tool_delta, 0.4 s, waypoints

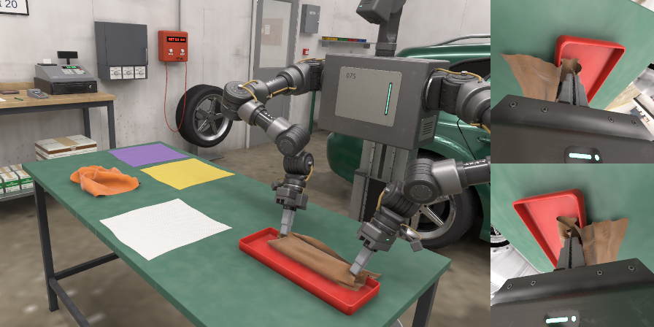R 147 538 1019, -16 88 -44, 65 43 62, 2. L 309 540 835, -45 88 -14, -66 -43 -62, 2. Base. Camera 1389, 2 31 95, 100 -5 0

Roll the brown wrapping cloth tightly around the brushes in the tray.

R500503502505500499498 L501496502495501501502 B500500500
